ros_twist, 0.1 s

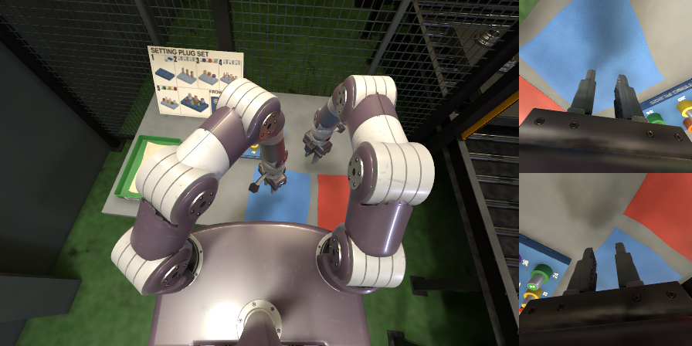R 471 -210 120, 0 0 -100, -80 -60 0, 30. L 347 -46 120, 1 -1 -100, 81 59 0, 30. Base. Head 0 63. Camera 5 -5 899, 45 0 -89, 0 -100 0

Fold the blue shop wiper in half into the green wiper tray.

right_twist: {linear: {x: -0.004, y: 0.000, z: 0.002}, angular: {x: 0.00, y: 0.00, z: 0.00}}
right_gripper: {position: 0.030}
left_twist: {linear: {x: -0.003, y: -0.001, z: 0.001}, angular: {x: 0.00, y: 0.00, z: 0.00}}
left_gripper: {position: 0.030}
cmd_vel: {linear: {x: -0.091, y: -0.100}, angular: {z: -0.33}}
head: {pan: 0.00, tilt: 0.00}
